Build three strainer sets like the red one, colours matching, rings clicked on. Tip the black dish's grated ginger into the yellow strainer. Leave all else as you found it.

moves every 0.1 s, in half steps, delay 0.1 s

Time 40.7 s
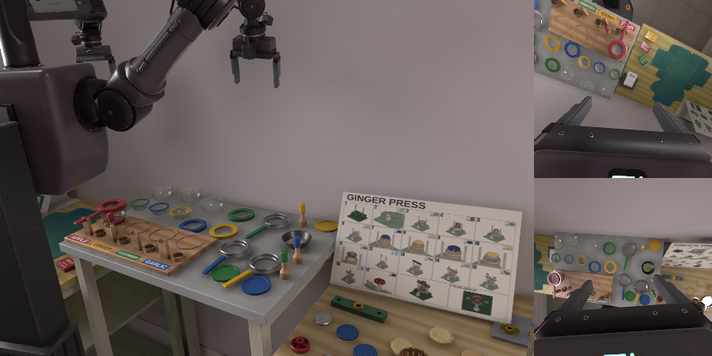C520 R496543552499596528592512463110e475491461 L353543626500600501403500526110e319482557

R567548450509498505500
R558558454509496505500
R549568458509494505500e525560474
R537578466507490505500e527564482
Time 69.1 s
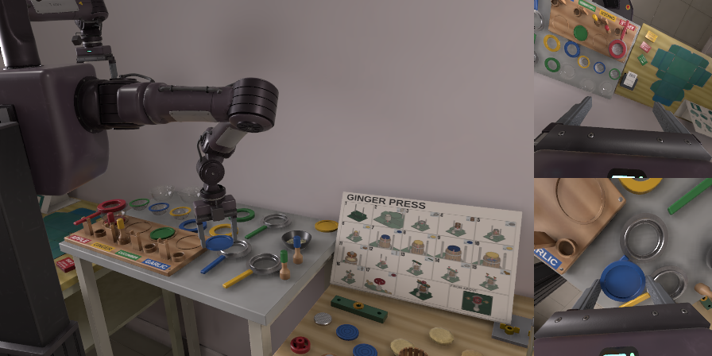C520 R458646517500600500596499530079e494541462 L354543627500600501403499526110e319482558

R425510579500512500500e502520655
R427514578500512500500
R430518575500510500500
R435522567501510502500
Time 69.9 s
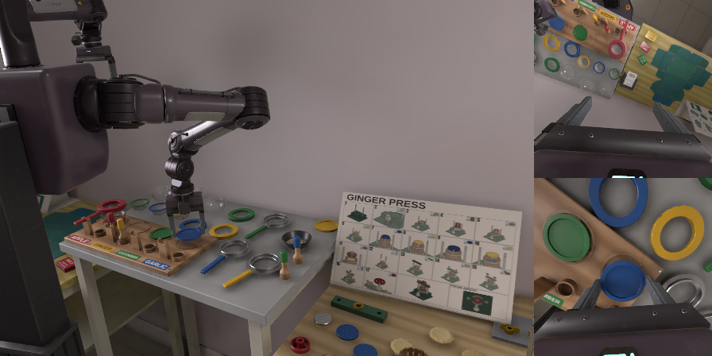C520 R431654546500600499599500514079e488551512 L353543627500600500403500526110e319482558

hold
hold
hold
hold
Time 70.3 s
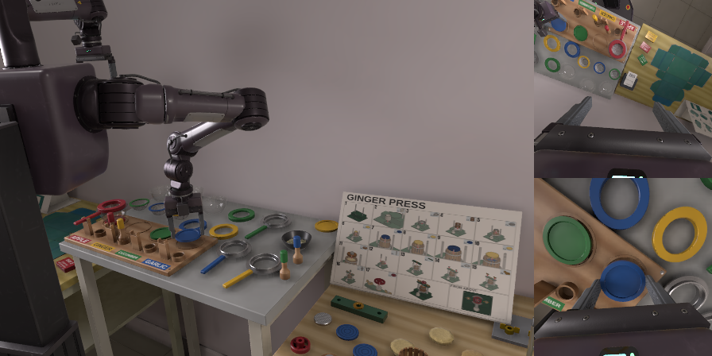C520 R431654546500600500599500514079e488552513 L353543627500600501403500526110e319482558

R501506497
R503514496
R501516497
R499514498
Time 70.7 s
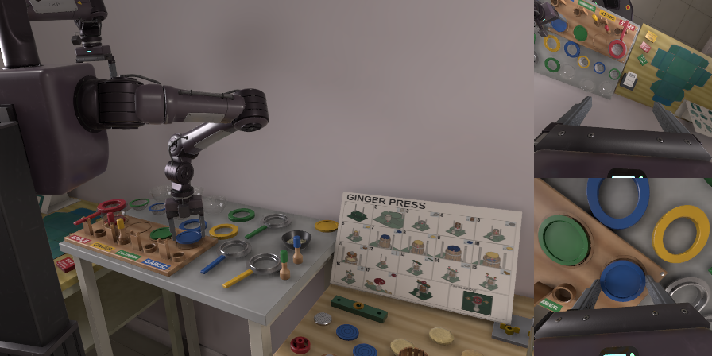C520 R432656546500600500599500514079e488553512 L353543627500600500403500526110e319482558

R499512498
R499508498500500500513
R497504499
R497502499
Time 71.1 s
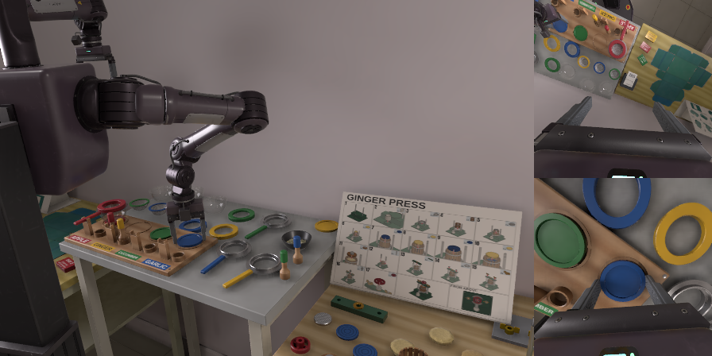C520 R432659546500600500599500513079e487554512 L353543627500600500403500526110e319482558

hold
hold
hold
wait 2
R502482499502508499500e503486501
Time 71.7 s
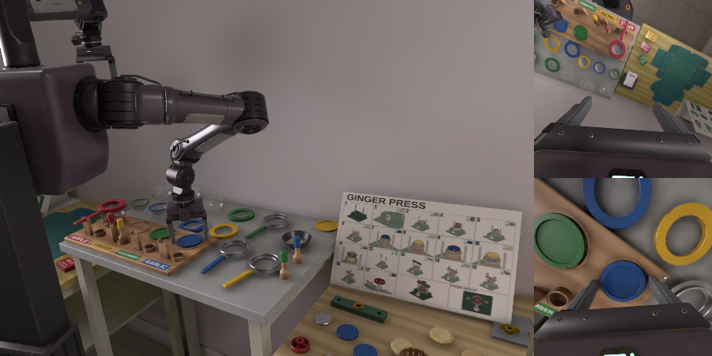C520 R432659546500600500599500514092e487554513 L353543627500600500403500526110e319482558

R512464501506516499500
R542456508509524500500
R576460514512532501500
R597470517511534499500
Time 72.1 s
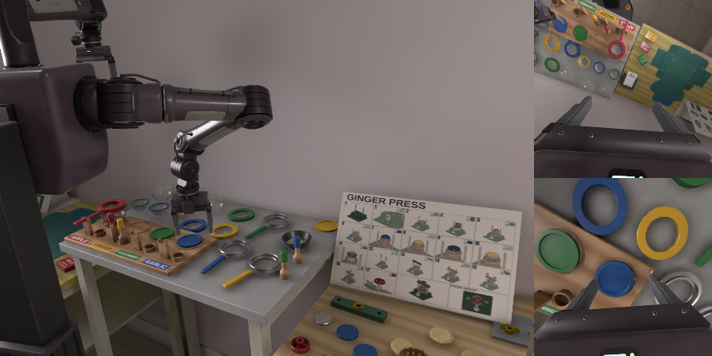C520 R438652548500600505600500499092e490550507 L353543627500600500403500526110e319482558

R603480519513534498500
R605486520512534497500
R606490522512534497500
R606492522512534497500
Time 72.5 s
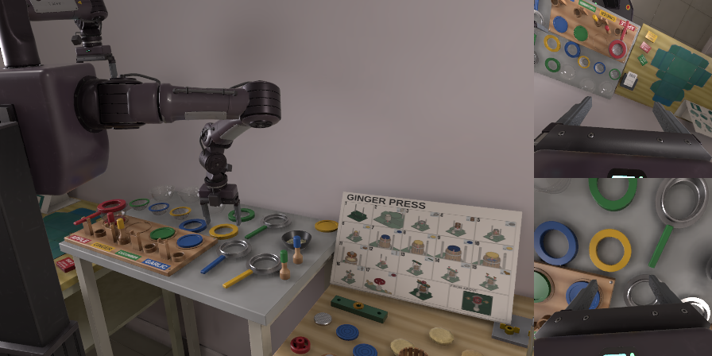C520 R462648552504599513596500473092e495546489 L354543626500600501403499526110e319482558

R604496518511534495500
R607498519510534493500
R607498519510534493500
R607498519512534492500e500496500
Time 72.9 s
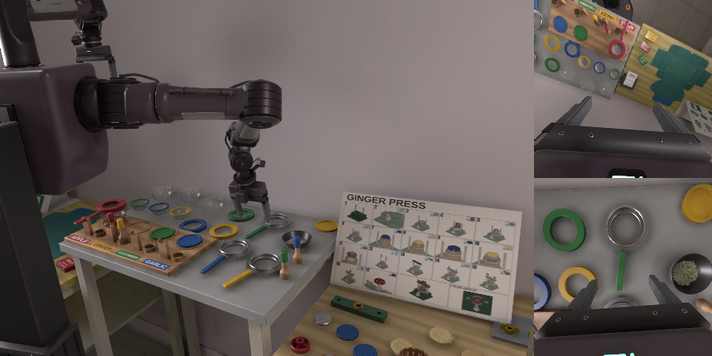C520 R487647557512597519586499448092e496544481 L353543627500600501403500526110e319482558

R606502517510534493500e500498509
R607502519509534491500e500504518
R606506517509534491500e500504527
R606506517509534491500
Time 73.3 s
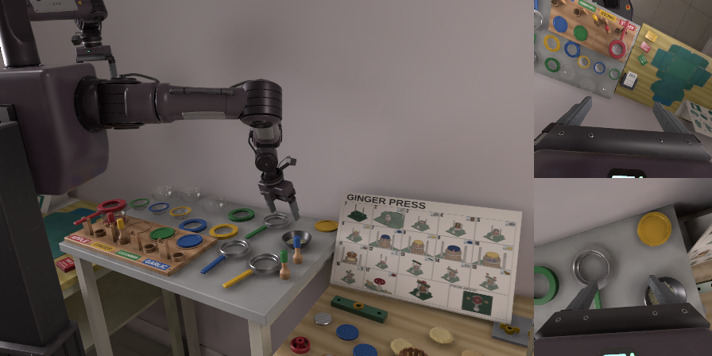C520 R511648561523595521569500428092e496544481 L353543627500600501403500526110e319482558

R606508517508534489500
R603514514505534488500
R593516512505534488500
R569520509506528490500
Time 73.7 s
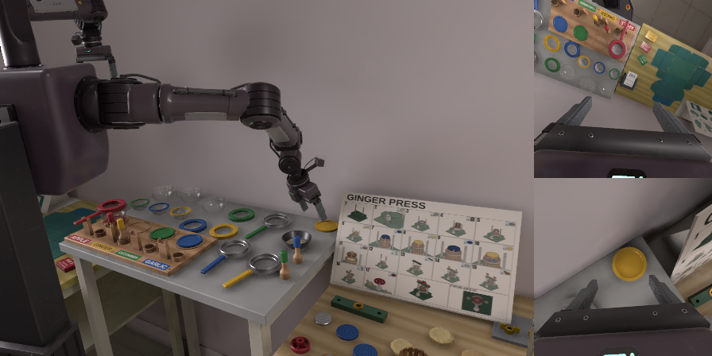C520 R535652565535592518548500412092e495546489 L353543627500600501403499526110e319482558

R542520504505522491500
R516510501
R502500499
hold
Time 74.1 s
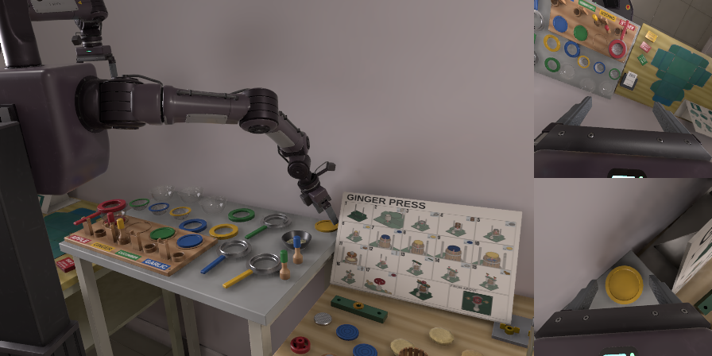C520 R544655567541590516536500407092e494550496 L353543627500600500403500526110e319482558

hold
hold
hold
R495508498500502500500
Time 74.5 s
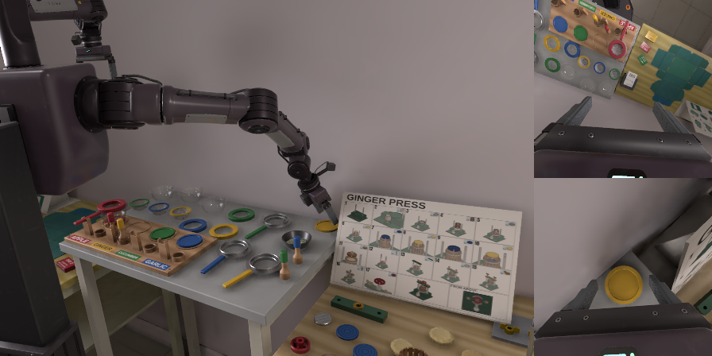C520 R544655566541590516536500407092e494550496 L353543627500600501403500526110e319482558

R495518498
R495522498
R496522497
R496516497
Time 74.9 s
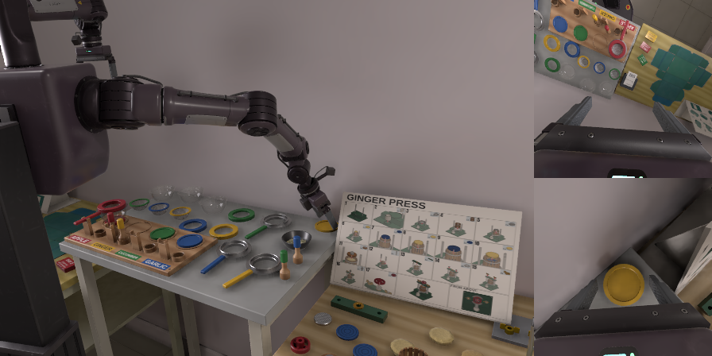C520 R543660566541590515535500406092e493552498 L353543627500600500403500526110e319482558

R496510497500500500474
R496506497
hold
R497498499
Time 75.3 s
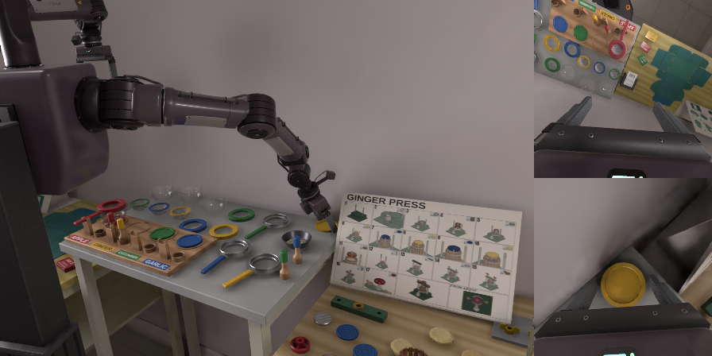C520 R543663566541590515535500406086e492554499 L353543627500600501403500526110e319482558

hold
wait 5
R496496497
R496494497
hold
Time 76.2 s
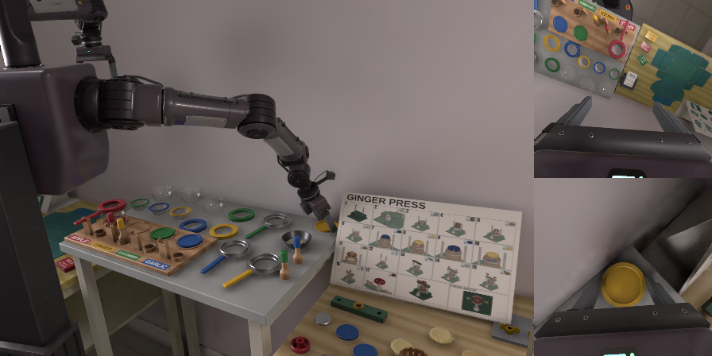C520 R543662566541590515535500406079e492554499 L353543627500600500403500526110e319482558

hold
hold
R493480499500494500500
R485462501500486500500e508478489
R459456502500476500500e511468472
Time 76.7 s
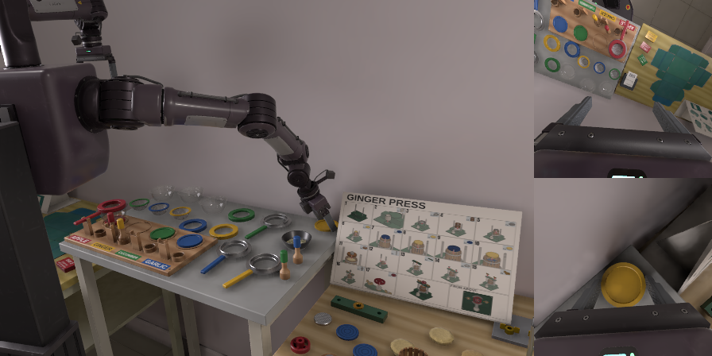C520 R543661566541590516537500407079e493553498 L353543627500600500403500526110e319482558

R427460507500468500500
R410468506500464500500
R406476508500464500500
R405482511500462500500
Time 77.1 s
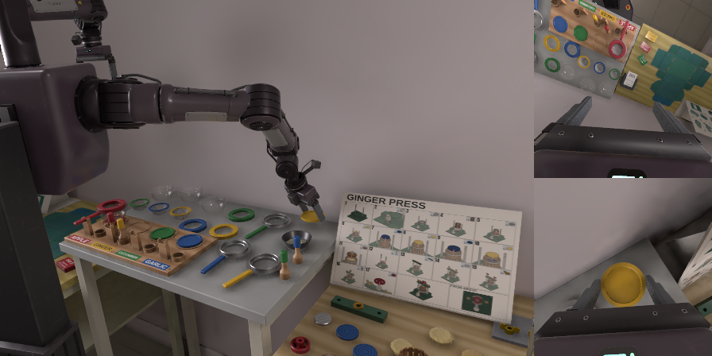C520 R530653568536590525557500418079e495547489 L353543627500600500403500526110e319482558

R405486511500462500500
R404488509500464500500
R402490508498464501500
R401490506500464500500e500494504
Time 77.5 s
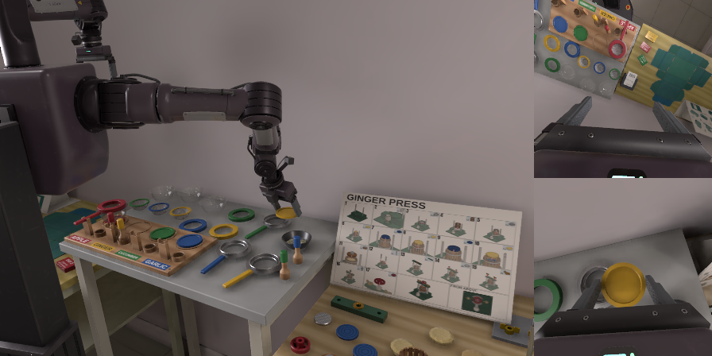C520 R509650570528590534578499437079e496545483 L353543627500600500403500526110e319482558

R401492506500464500500
R402492508501464502500
R402494505501464502500
R403494507500464500500
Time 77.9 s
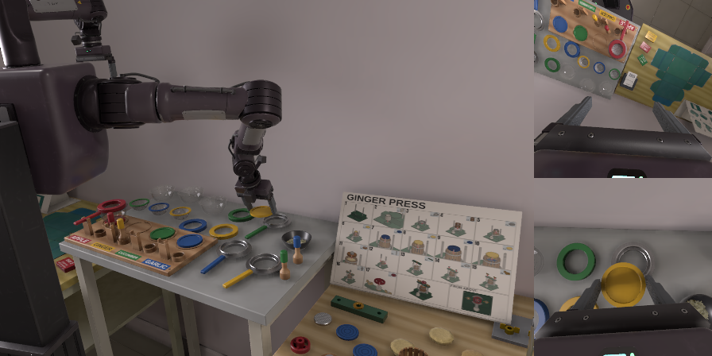C520 R487648572517590540592500461079e496545483 L353543627500600501403500526110e319482558

R402494508500462500500
R402496508500462500500
R401496506500464500500e497502539
R400496504500464500500e495502545
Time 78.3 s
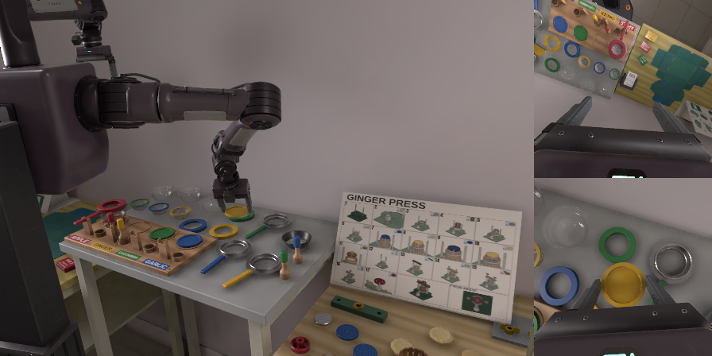C520 R466647574505590543599499489079e495546487 L353543627500600500403499526110e319482558

R402496505500464500500e493506546
R402500505498464501500e491508551
R401498506499464503500e483510557
R402500504501464502500e484510554
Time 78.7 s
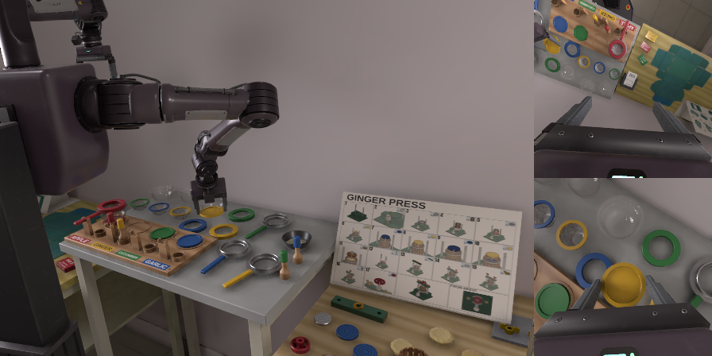C520 R444647576493590543599500517079e494547497 L353543627500600501403500526110e319482558

R401500502500462500500e477510562
R402500504500462500500e473512564
R402500505500464500500e470512566
R403504503500464500500e467512565
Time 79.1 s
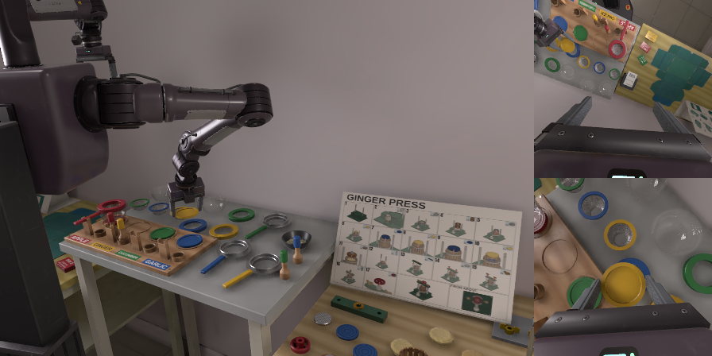C520 R422647577481590539590500544079e490549510 L353543627500600501403499526110e319482558

R403504503500464500500e459514567
R403504503500464500500e455512567
R403504503500464500500e448514566
R405508502501464502500e444510563
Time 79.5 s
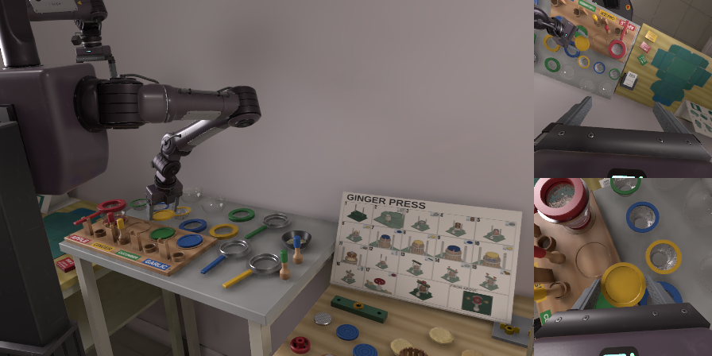C520 R401649578471590532574500567079e481552524 L353543627500600501403500526110e319482558

R411512501501466502500e443512557
R431514500502470499500
R454516498500476500500
R479510497
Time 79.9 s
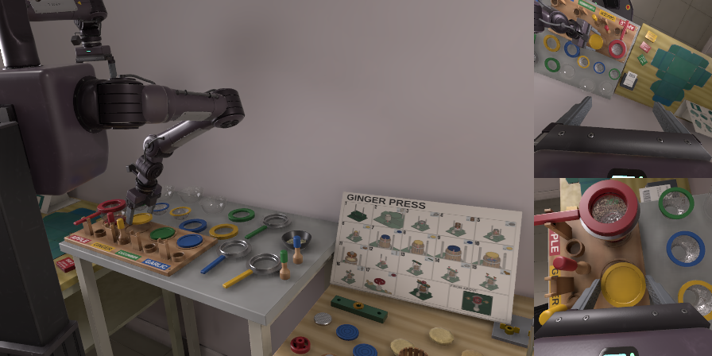C520 R382652579463590523554500584079e469555536 L353543627500600500403500526110e319482558

hold
hold
hold
hold
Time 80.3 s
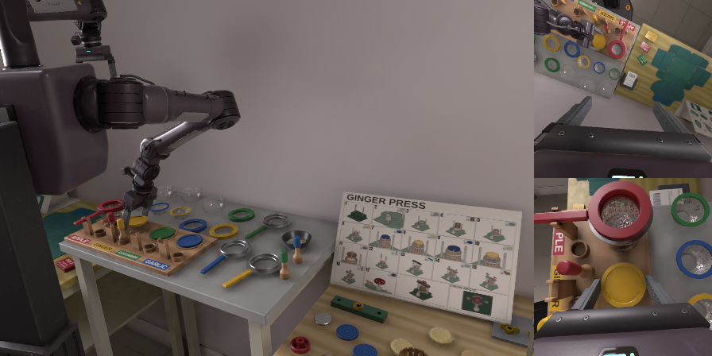C520 R380653579462590521550501587079e467556537 L353543627500600500403500526110e319482557

hold
R502500499
R502500499500498500500
R501500497
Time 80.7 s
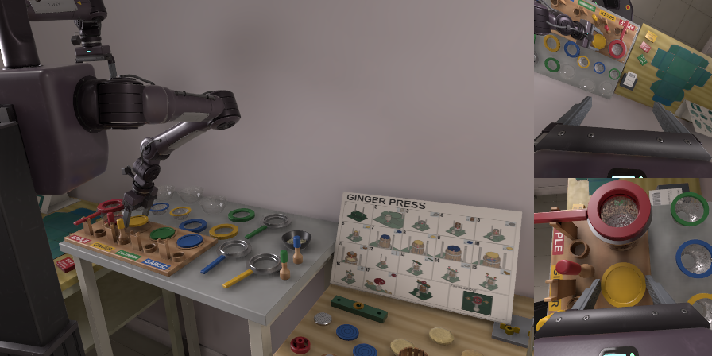C520 R380653579462590521550501587079e467556537 L353543627500600500403500526110e319482558

hold
hold
R502506495502500499500
R503512492
R501514493
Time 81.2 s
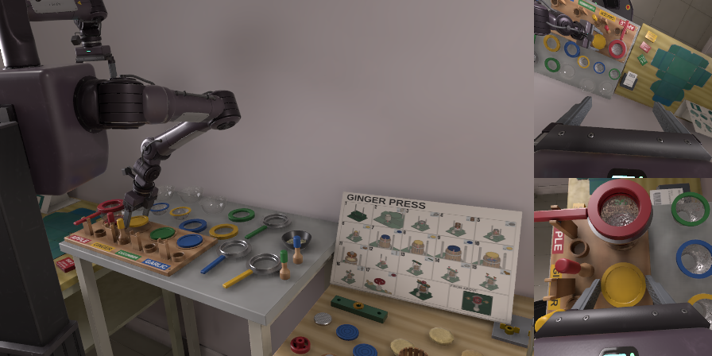C520 R380654579462590521549500587079e468556537 L353543627500600500403500526110e319482558

R501514497
R499512498
R499508498502500499513
R499504498
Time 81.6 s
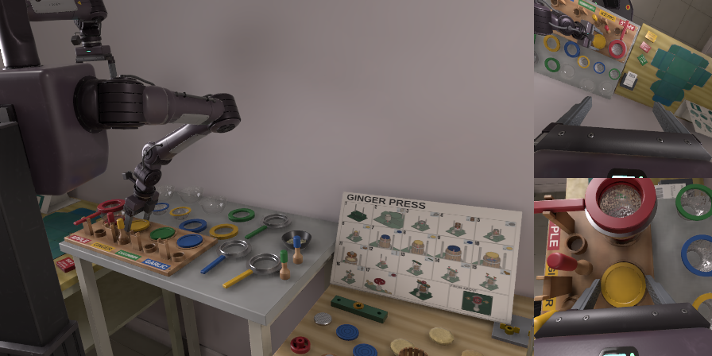C520 R380657578462590521549500587079e467558537 L353543627500600500403500526110e319482558

R499502498
hold
hold
hold
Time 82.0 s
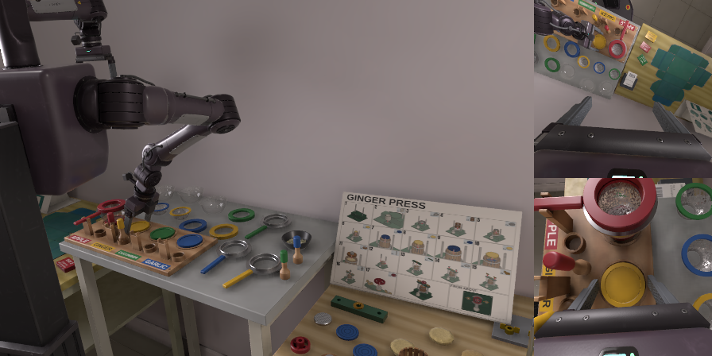C520 R381658579462590522549499587092e467558537 L353543627500600501403500526110e319482558

hold
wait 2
R502484499500500496500
R505468506502500490460
R520458532505500482460
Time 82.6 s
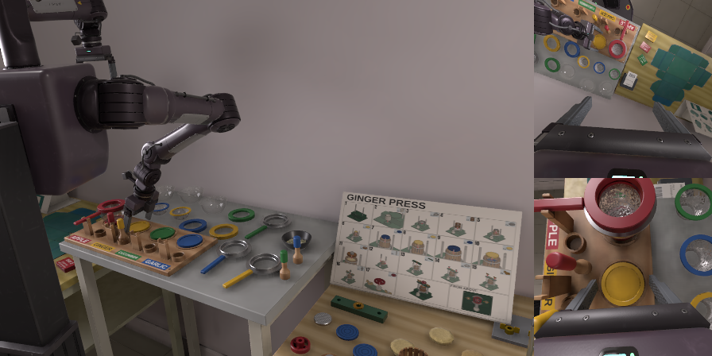C520 R381656579464591522549498587092e467558537 L353543627500600500403500526110e319482558

R538458555505498478460e476456528
R549464572506498475500e472454529
R553472581506500475460e468462529
R555476585506500475464
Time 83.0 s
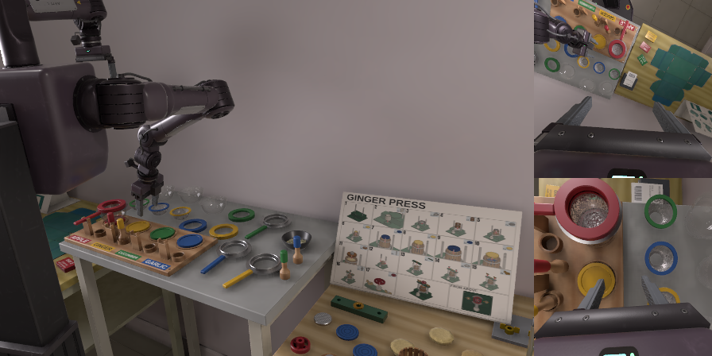C520 R390648592480595525547487587059e463549542 L353543627500600500403500526110e319482558

R556480586507498474500
R555484585507498474500
R555490585507498474500
R553498581508500476500e445494525
